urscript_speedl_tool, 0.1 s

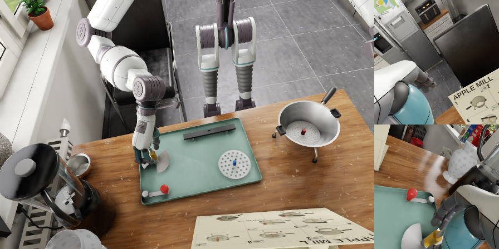R -228 807 465, 0 100 0, -43 0 -90, 36, tips 21 30 153, 34 86 155, 9 86 154. L 346 470 222, 0 100 0, -8 0 100, 119, tips 22 14 152, 30 -130 154, 6 -130 154. Camera 1645, -10 81 58, 99 12 0

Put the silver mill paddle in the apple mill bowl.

speedl(in_tool([-0.001, -0.004, 0.007, 0.00, 0.00, 0.00]), a=5) # right
rq_move(177) # right
set_thumb([0.000, 0.000, 0.000]) # right
set_index([0.000, 0.000, 0.000]) # right
set_middle([0.000, 0.000, 0.000]) # right
speedl(in_tool([0.000, 0.000, 0.000, 0.00, 0.00, 0.00]), a=5) # left
rq_move(0) # left
set_thumb([0.000, 0.000, 0.000]) # left
set_index([0.000, 0.000, 0.000]) # left
set_middle([0.000, 0.000, 0.000]) # left
